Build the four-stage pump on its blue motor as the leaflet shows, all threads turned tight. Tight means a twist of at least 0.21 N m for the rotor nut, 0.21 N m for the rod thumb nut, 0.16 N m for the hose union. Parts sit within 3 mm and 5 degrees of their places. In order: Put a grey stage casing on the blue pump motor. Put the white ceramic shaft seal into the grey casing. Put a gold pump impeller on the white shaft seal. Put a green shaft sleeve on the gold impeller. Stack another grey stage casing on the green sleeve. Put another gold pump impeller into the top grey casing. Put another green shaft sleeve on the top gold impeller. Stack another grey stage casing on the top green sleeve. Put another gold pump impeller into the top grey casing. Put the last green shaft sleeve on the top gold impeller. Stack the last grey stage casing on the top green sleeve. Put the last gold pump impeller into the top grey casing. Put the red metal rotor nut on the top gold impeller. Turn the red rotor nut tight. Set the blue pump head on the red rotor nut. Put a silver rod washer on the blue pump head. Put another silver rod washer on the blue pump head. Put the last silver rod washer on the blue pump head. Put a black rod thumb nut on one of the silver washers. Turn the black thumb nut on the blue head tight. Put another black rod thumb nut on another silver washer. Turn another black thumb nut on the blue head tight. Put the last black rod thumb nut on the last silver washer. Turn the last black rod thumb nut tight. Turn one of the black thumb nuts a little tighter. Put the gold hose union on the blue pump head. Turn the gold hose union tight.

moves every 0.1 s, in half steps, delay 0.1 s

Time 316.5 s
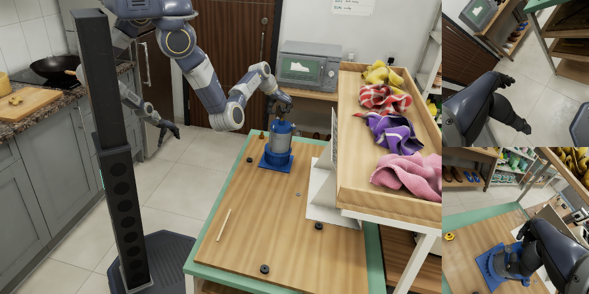C532 R565652566499600504598500522018t517524606i517570607m507544574r490540566l478539560e507620489 L437715607500600500428500431096t515512623i521394624m504394625r487393622l472396602e376611551

R508470458
R513486430500498500500
R519496410498496499500
R521504401
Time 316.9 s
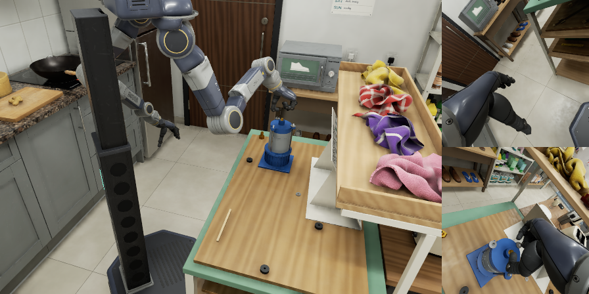C532 R568649552499600504597500523018t517524606i517570607m507544574r490540566l478539560e502623482 L437715607500600500428500431096t515512623i521394624m504394625r487393622l472396602e376611551

R522512400498498499500
R521528404497496500500
R518546411
R516562420498498499500
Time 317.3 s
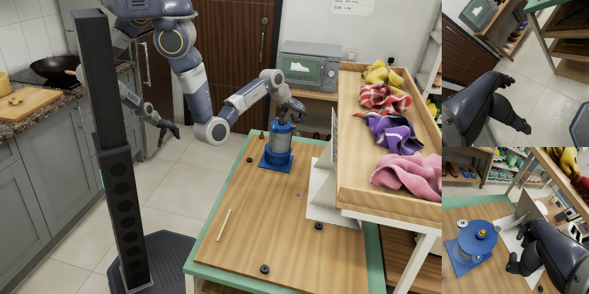C532 R573655531499600502597501525018t517524606i517570607m507544574r490540566l478539560e491627475 L437715606500600500428500431096t515512623i521394624m504394625r487393622l472396602e376611551

R513574430498498499500e453510488
R512580438498498499500
R511584442498498499500
R511586445498498499500
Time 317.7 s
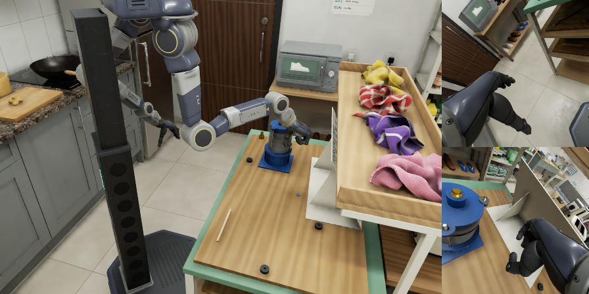C532 R576672517499600501596500527018t517524606i517570607m507544574r490540566l478539560e482629474 L437715606500600500428500431096t515512623i521394624m504394625r487393622l472396602e376610551

R513586443498496499500
R511586442
R510584444498498499500
R510580449
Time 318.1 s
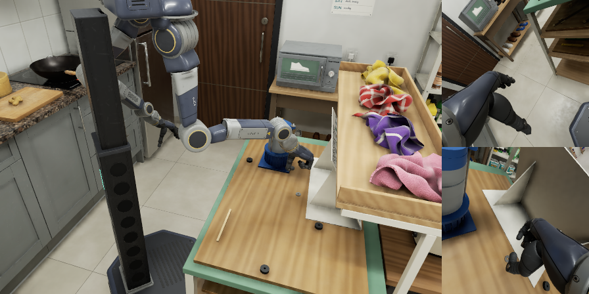C532 R579692505499600500596500529018t517524606i517570607m507544574r490540566l478539560e481629473 L437715606500600500428500431096t515512623i521394624m504394625r487393622l472396602e376610551

R508572458498498499500
R506552474
R500532490
R498514499
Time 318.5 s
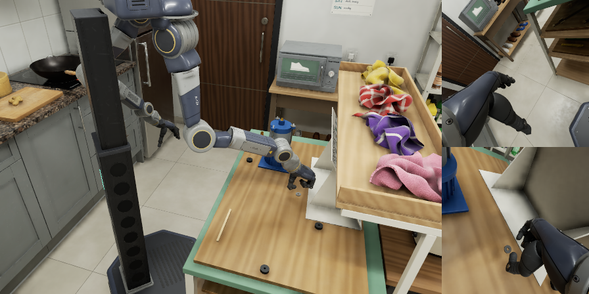C532 R580704498500600500595500530018t517524606i517570607m507544574r490540566l478539560e484628471 L437715606500600500428500431096t515512623i521394624m504394625r487393622l472396602e376610551

hold
hold
hold
hold
R497506500
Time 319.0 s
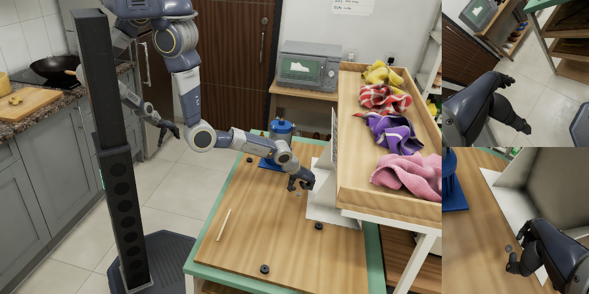C532 R580705499500600500595500530018t517524606i517570607m507544574r490540566l478539560e485628471 L437715606500600500428500431096t515512623i521394624m504394625r487393622l472396602e376610551

R497512500
R500520500
R501524498
R498520499501500498500
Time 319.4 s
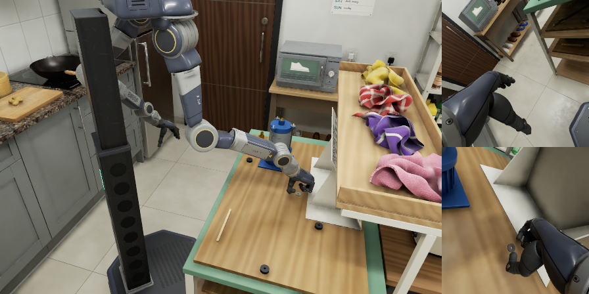C532 R580709499500600500595500530018t517524606i517570607m507544574r490540566l478539560e487628471 L437715606500600500428500431096t515512623i521394624m504394625r487393622l472396602e376610551

R498514499
hold
hold
hold
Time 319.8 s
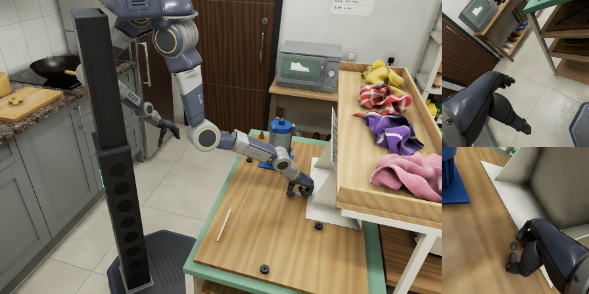C532 R580711498500600500595500530018t517524606i517570607m507544574r490540566l478539560e487627471 L437715606500600500428500431096t515512623i521394624m504394625r487393622l472396602e376610551

hold
R498500499
R498502499
hold
R499502502
R499502502t500504500i500496500
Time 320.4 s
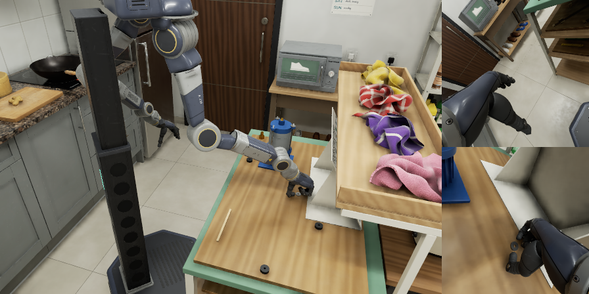C532 R580711498500600500595500530018t517524606i517570607m507544574r490540566l478539560e488627471 L437715606500600500428500431096t515512623i521394624m504394625r487393622l472396602e376610551

R498502499t501505500
Ri501496500
Ri500496500
R497502500t500502500i500496501
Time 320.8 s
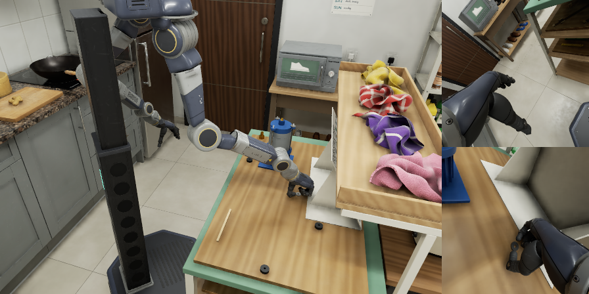C532 R580712498501600500595499530013t517527606i518566607m507544574r490540566l478539560e488627471 L437715606500600500428500431096t515512623i521394624m504394625r487393622l472396602e376610551

Rt500502500i500496501
Rt500503500i500495500
R497504500t500503500i500495500
Rt500503500i500495500
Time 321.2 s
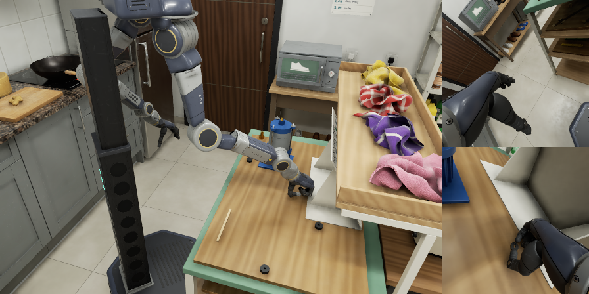C532 R581712498501600500595499530008t517530606i518562608m507544574r490540566l478539560e488627471 L437715606500600500428500431096t515512623i521394624m504394625r487393622l472396602e376610551

Rt500499500i500499500
Rt500502498i500497498m500500499r500501499l501501499
R494502501t501503498i501496498m500500497r500500497l501501497
R496502499t501504499
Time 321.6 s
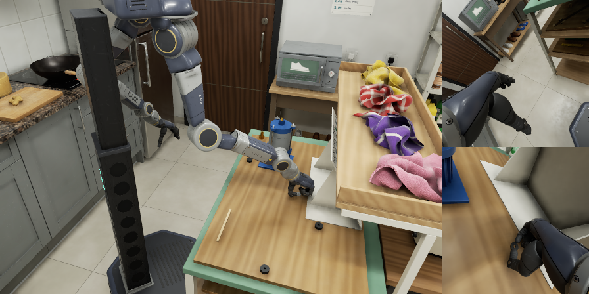C532 R581712498501600500595499530007t517530606i518561607m507544573r490540565l479539559e488627471 L437715606500600500428500431096t515512623i521394624m504394625r487393622l472396602e376611551

R496502499t500503499m500500497r500500497l501500497
Rm500500497r500500497l500500498
Rm500500497l500500498
Rm500500497r500500497l500500498
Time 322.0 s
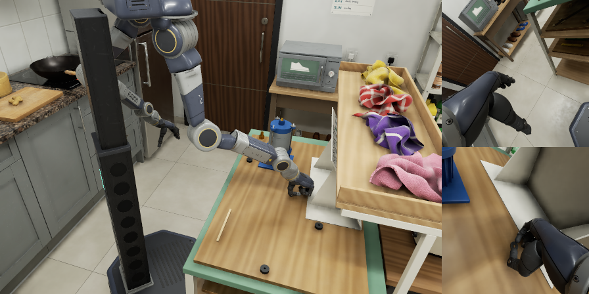C532 R580712498501600500595499530006t518531606i518561608m507544569r490540561l479540555e488627471 L437715606500600500428500431096t515512623i521394624m504394625r487393622l472396602e376610551

hold
Rm500500497r500501498l500501498
R498498499
R497490500
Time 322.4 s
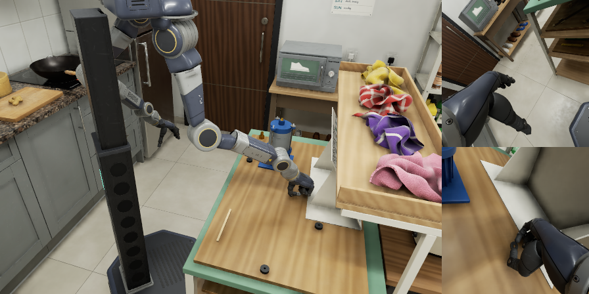C532 R580712498500600500595500530006t518531606i518561608m507544565r490541559l478540553e488627471 L437715606500600500428500431096t515512623i521394624m504394625r487393622l472396602e376610551

R497476503m500501499r500501499l500501499
R493454512500502500500
R485434524500506500500
R480422538500510500500
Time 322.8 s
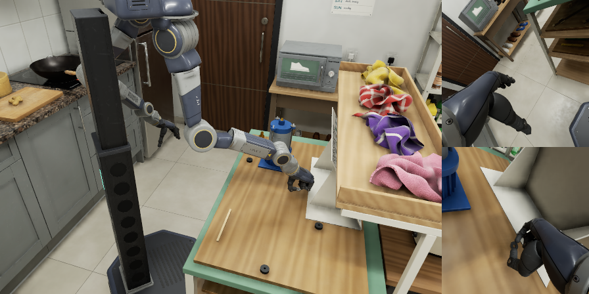C532 R579702501500600500596500528007t518531607i518561608m507545564r490542558l478541552e482629473 L437715606500600500428500431096t515512623i521394624m504394625r487393622l472396602e376610551

R474416548500512500500
R473416553499512502500
R473416553499512502500
R473418553500512500500
